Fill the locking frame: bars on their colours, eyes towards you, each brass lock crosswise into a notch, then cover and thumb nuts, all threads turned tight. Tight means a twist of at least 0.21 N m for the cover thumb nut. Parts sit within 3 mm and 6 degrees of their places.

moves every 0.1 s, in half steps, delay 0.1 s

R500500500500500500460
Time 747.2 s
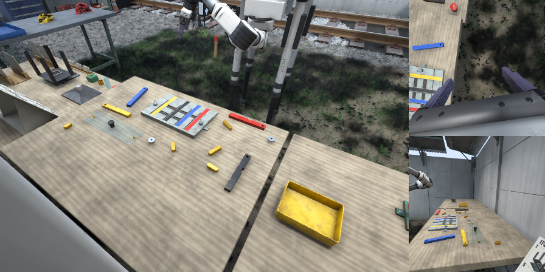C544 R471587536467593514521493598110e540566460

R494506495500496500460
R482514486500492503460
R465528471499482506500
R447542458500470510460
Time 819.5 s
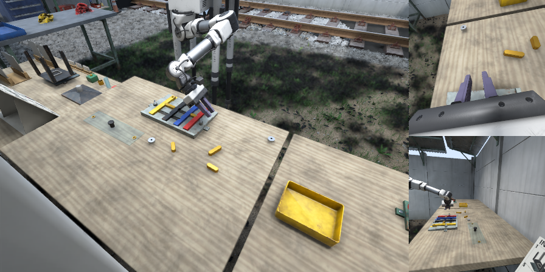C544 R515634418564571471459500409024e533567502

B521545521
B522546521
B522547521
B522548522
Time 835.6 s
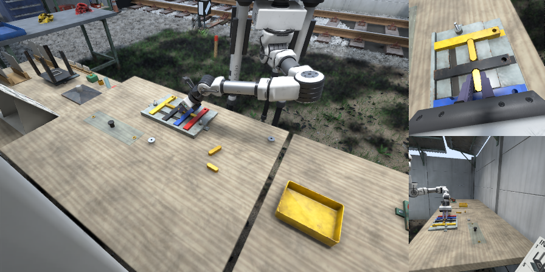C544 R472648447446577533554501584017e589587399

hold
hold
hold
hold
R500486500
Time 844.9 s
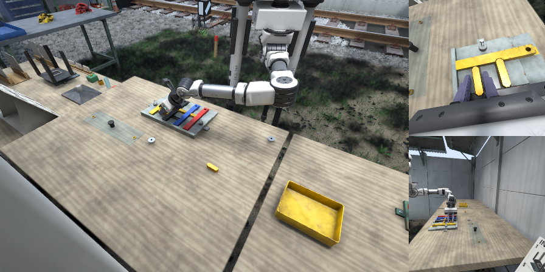C544 R450648444443575535553501585024e570593400

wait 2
R500486500
R501472498
R509454489
R520446472500500500518
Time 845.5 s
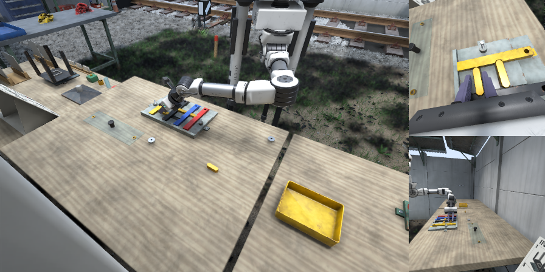C544 R450644444443575535553501585024e571590400

R538454446500502500500
R556472424
R563488412500502500500
R566494409500502500500
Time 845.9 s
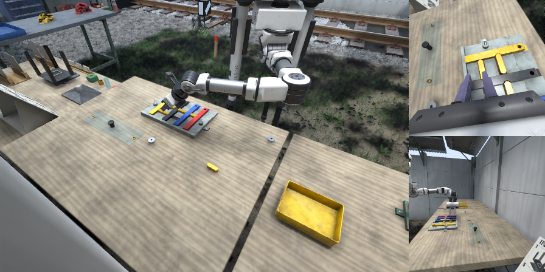C544 R459636432444575535554501584024e584591399

R566498412502504501500
R567500410
R566500409500502500500
R566500409500502500500
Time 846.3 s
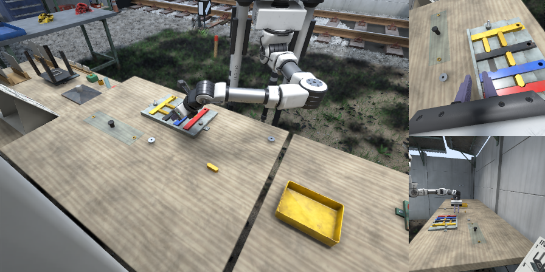C544 R473636413444574536555501583038e598596400

R565500411501504498500
R565500411
R565500411500502500500
R566500412500502500500
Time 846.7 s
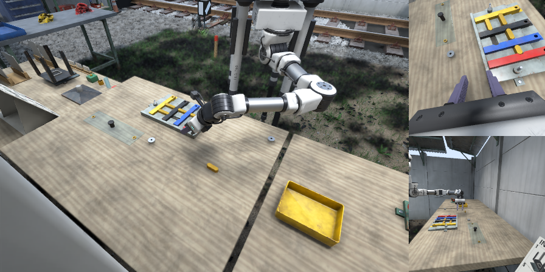C544 R487635394445574538557500582042e605599402

R567500410500502500500
R566500409500502500500
R565502411500502500500
R561506415500502500500
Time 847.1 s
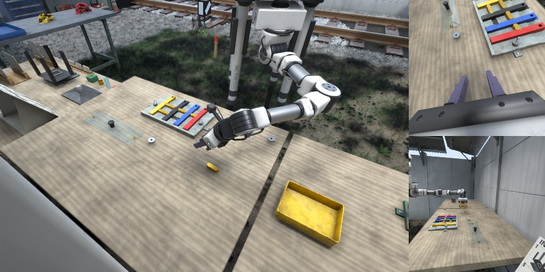C544 R501635375445574539558500581042e608600402

R552516429500502500500
R538526446
R524530468
R510526485
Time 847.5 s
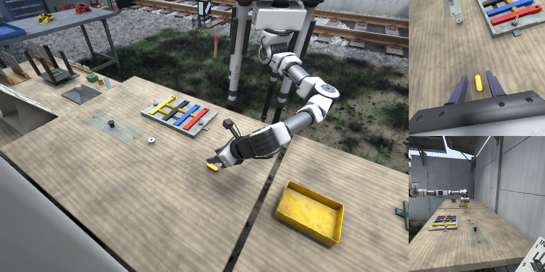C544 R511639362445573540559500581042e607602402

R503516497
hold
R500500500
hold
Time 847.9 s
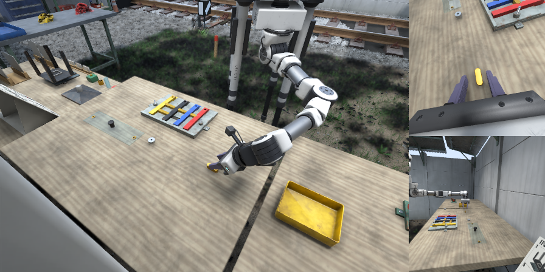C544 R511642361445574540559500581042e607603402

hold
R499506502500502500500
R495516503
R492528507
R490534510
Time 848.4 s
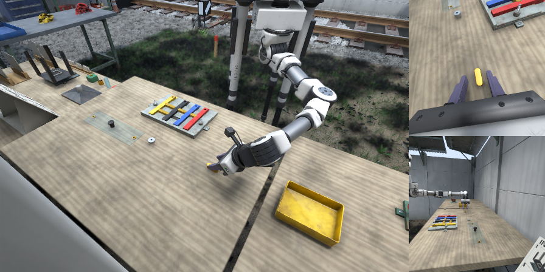C544 R511645362446574540560500580042e606605402

R490532510
R489524507
R491518505
R493512505
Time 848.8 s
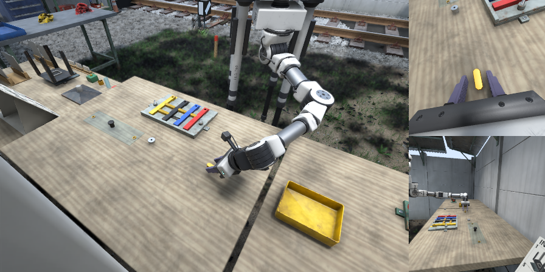C544 R508650363446574540560500580042e605608403

hold
hold
R501500498500500500460
R500500500500500500460
R500500500500500500460
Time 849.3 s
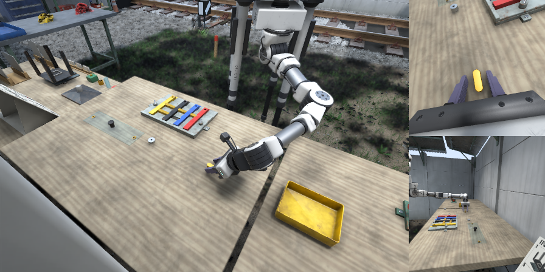C544 R508651363446574540560500580042e605608403

hold
R500500500500500500469
hold
hold
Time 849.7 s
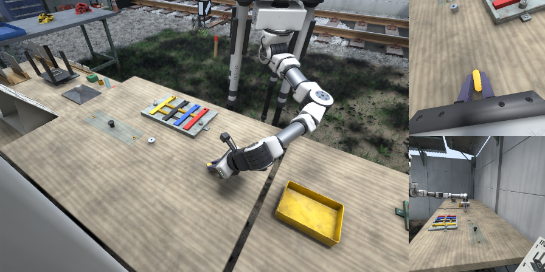C544 R508651363446574540560500580017e605608403

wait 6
R500484500
R499468502
R495444509
R487432523
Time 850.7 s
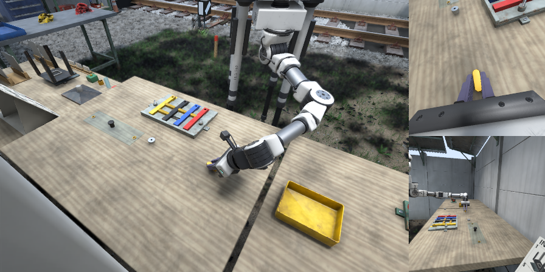C544 R508647364446574540560500580017e606605402

R470434550500498500500e511466499
R454452579e514472501
R446474595502498501500
R442488600502498501500
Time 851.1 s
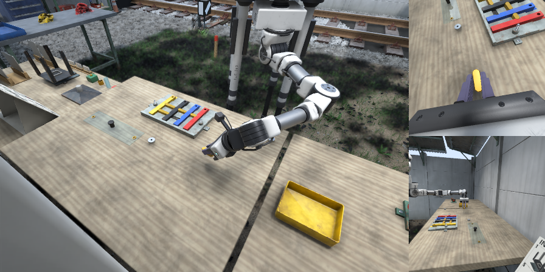C544 R501635376446574539559500581017e608600402

R441496602502496501500
R441498602
R441498602500496500500
R441500602
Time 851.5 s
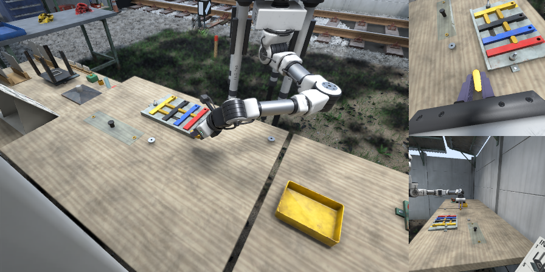C544 R488634397444574539557500582017e607598402

R442500600500498500500
R442500600502498501500
R444502598502496501500
R443506596
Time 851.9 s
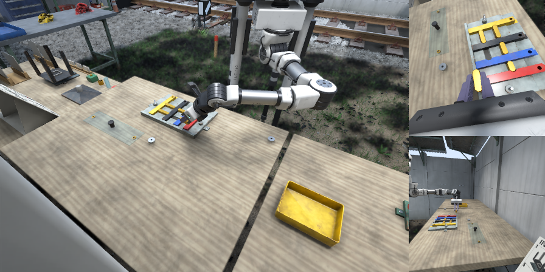C544 R476634418444574537555500583017e599595400

R453516580500498500500
R465528562
R480532535500498500500
R490528515
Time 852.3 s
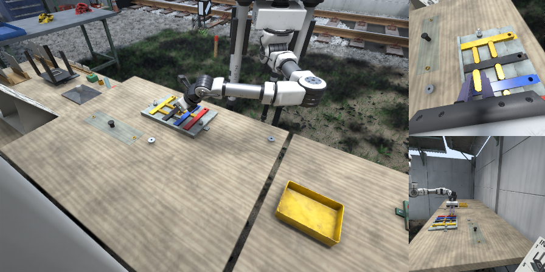C544 R467639434443574537554500584017e590593399

R499516502
hold
hold
hold
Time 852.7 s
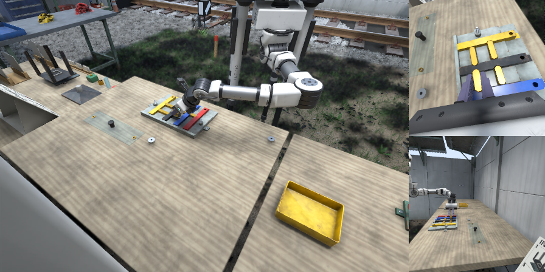C544 R467642434443574536554500584017e589594399

R500502500
R498506499499500502500
R498510499
R500512500
R500512500
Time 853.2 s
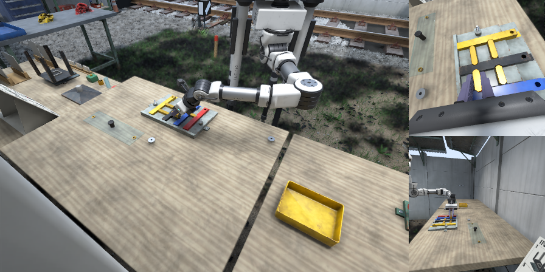C544 R466643434442573536554501584017e589595399

R500512500
R500510500
R500510500
R500510500
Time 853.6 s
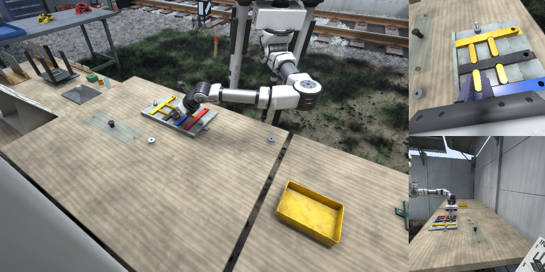C544 R466646434442573536554501584017e589596399

R500512500
R500510500
R500508500
hold
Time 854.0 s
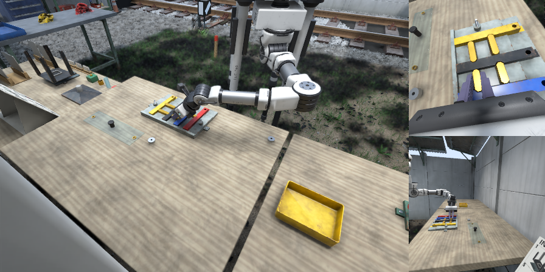C544 R466648434442573536554501584017e589597399

hold
R500502500500500500510
R500500500500500500507
hold
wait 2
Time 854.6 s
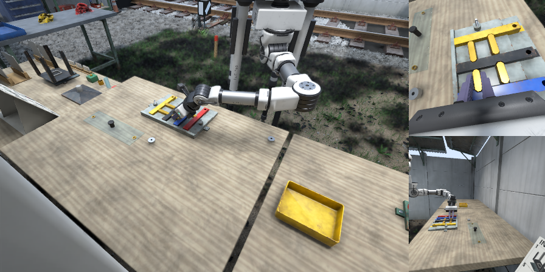C544 R466648434442573536554501584024e589597399

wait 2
R500486500
R498470499500498500500
R487454497502490501500
R468446495502478501528
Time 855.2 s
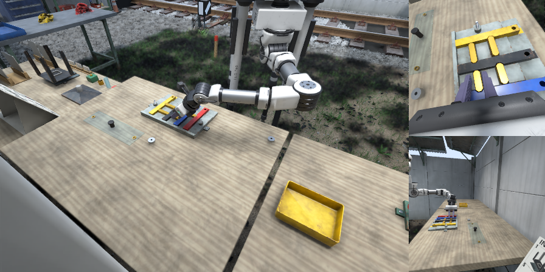C544 R466644434442573535553501585024e589594399

R434456490500462503500
R402472485499448502500
R386488482500440503500
R383494483500436503500
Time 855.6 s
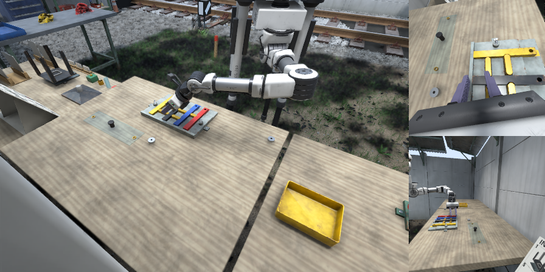C544 R451636432433573517526501597048e574579400

R386496482501434506500
R386496482498432506500
R389500482498434506500
R389500482499436504500
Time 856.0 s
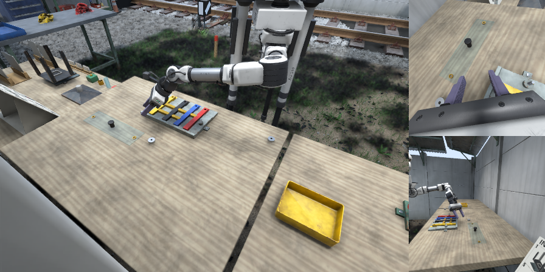C544 R427635429431570486480500598052e548578407

R391502482497438503500
R397504484497444503500
R415510488497454503500
R432514489499464502500
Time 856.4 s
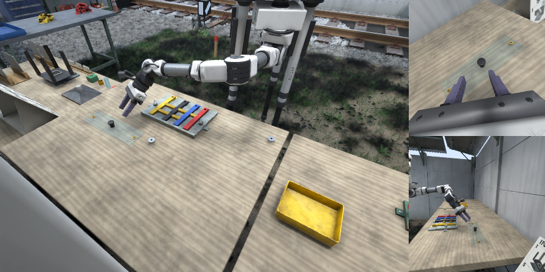C544 R405636425440569459442499582052e523583422

R458520492497476500500
R481522495497488500500
R495516496
R498508499500498500500
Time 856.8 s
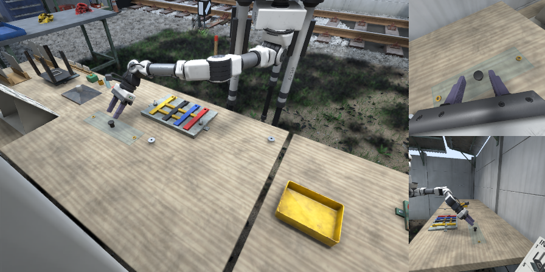C544 R397639424447568450431500573052e515587430

hold
hold
R501500498
hold
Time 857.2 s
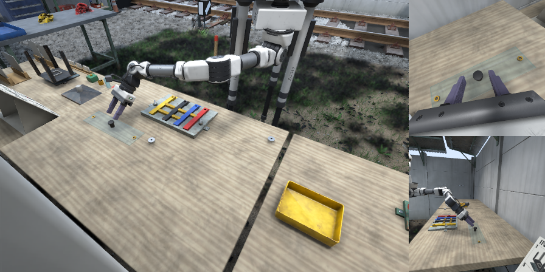C544 R397640424447568449431500572052e515587430

hold
R497506497
R494514495
R489526491
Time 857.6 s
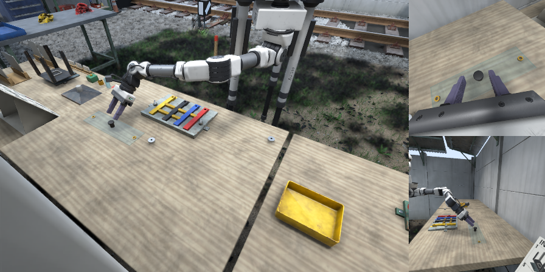C544 R397640424447568449431500572052e514588430

R486532489
R488530490
R489524491
R493516492
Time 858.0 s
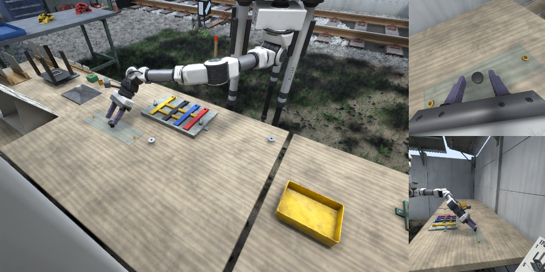C544 R394646422447568449431500572052e513592432

R497510495
hold
R498502499
R500500500500500500460
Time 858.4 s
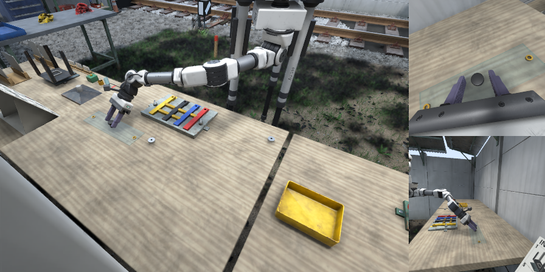C544 R394648421447568449431500572052e512593433

R500500500500500500460
R500500500500500500460
hold
R499500502500500500460
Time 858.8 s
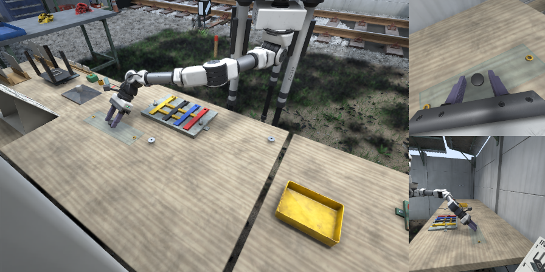C544 R394648421447568449431500572036e512593433

R500500500500500500464
hold
hold
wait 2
R500486500e499484502
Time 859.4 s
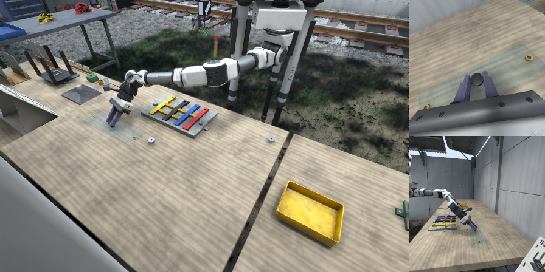C544 R394648421447568449431500572027e512593433

R500470500
R502448501
R510434503
R535428510
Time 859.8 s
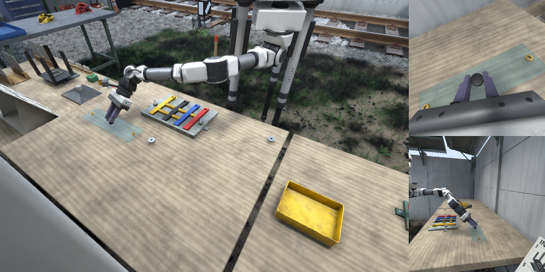C544 R394639421447568449431500572027e513587432

R564434516
R589452523
R602472526500502500500
R611490528
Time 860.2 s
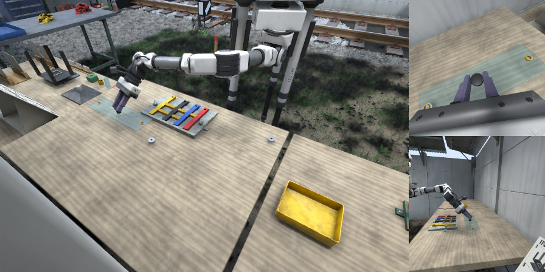C544 R411629425446568450431500573027e526577421

R611498528
R611502531
R610502530
R611500528e565474470
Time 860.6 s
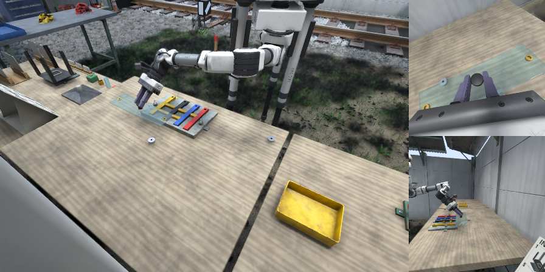C544 R434628432446568450432500573027e540572412

R611502528e564474475
R610504530
R605508529
R589512523
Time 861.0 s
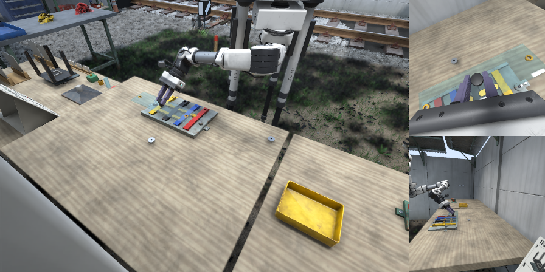C544 R456629437446568450432500573027e553568408

R570520518
R541524513
R521524506
R506516502
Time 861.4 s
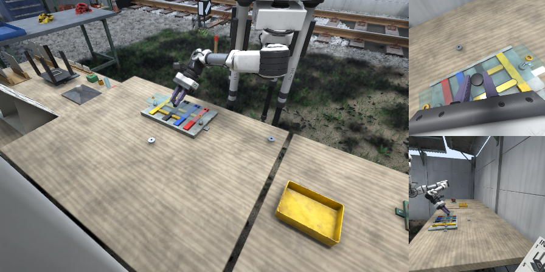C544 R466634440446568450432500573027e557570406

hold
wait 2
R500500500500502500500
R500504503
R500508503
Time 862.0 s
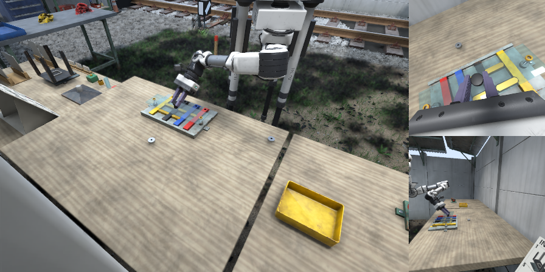C544 R466635440446568450432500573027e557570405

R500510503
R499510502
R499510502
R500510500
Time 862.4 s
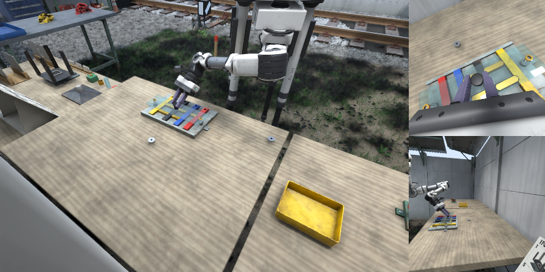C544 R466637441446568450432500573027e556572405

R502510501
R502510501e497498500
R500510500
R500508500
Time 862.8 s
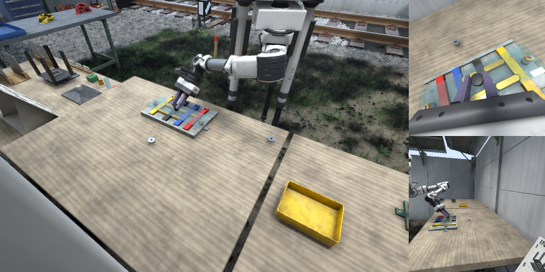C544 R466639441446568450432500574027e556572405

R500510500501500498500
R500508500
R500506500
hold
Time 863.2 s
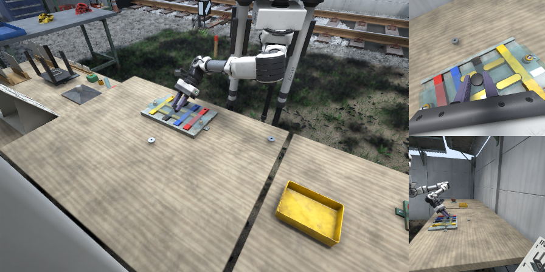C544 R466641441446568451432500574027e555573405

hold
R500504500500500500521
R500502500
hold
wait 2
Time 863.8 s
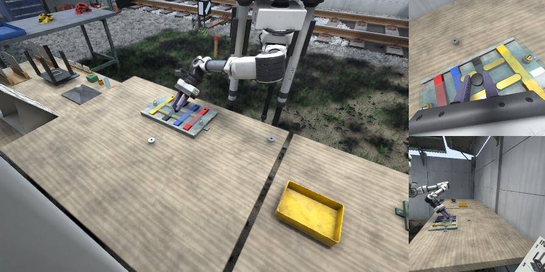C544 R466641441446568450432500574032e555573405

R500500500
hold
hold
R500486500
R500472500501500498500
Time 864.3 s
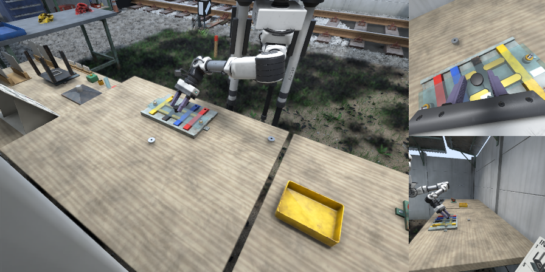C544 R466641441446568451432500574048e556573405

R498460493503498497500
R489458481505496494500
R475470451515490484500
R462486426526482475505
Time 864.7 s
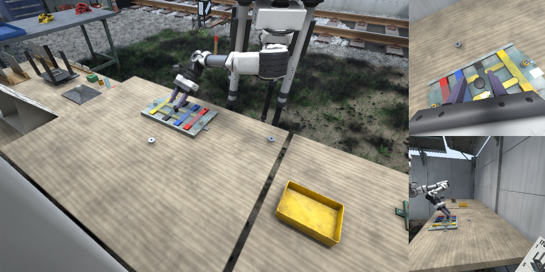C544 R465633438450572452431500572048e558569406

R456498411534478471500
R454502411537476471500
R454504411540476470500
R454506411541476471500
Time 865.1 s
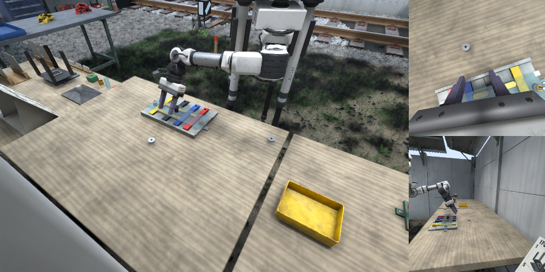C544 R456632420474590465420500560053e553573406

R456512411539476475500
R459520418536478478500
R469532436531480484500
R478542454524484489500
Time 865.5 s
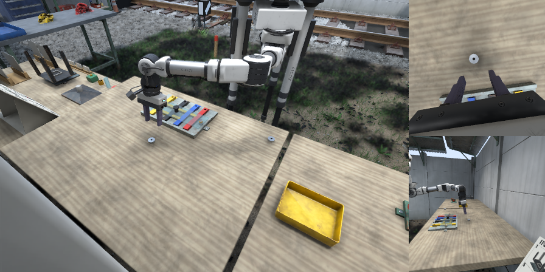C544 R447636403495599490412500547053e539581411

R489538473513490493500
R496528489507496495500
R498514499
R500506500
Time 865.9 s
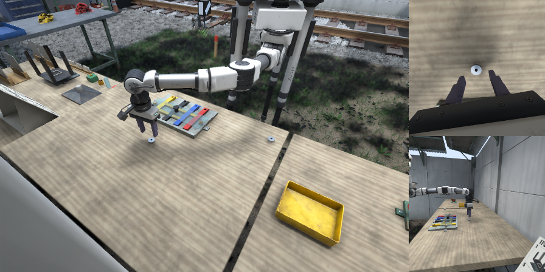C544 R445643398501600500409500541053e534586414

hold
hold
hold
R501502498502502501500
R501506498502506501500
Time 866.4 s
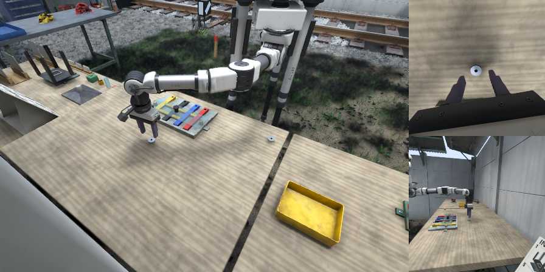C544 R445643398500600500409500541053e534586413

R501510498500512500500
R501514498500518500500
R501524498500514500500
R501532498500508500500
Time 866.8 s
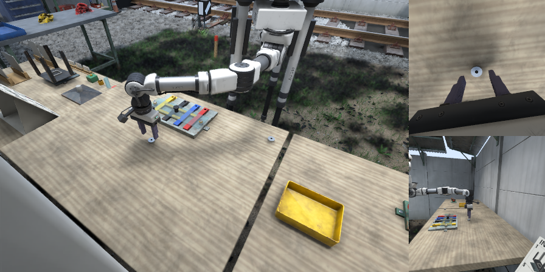C544 R445646398500600501413500550053e534587413

R500534500500504500500
R500532500
R500524500
R500514500
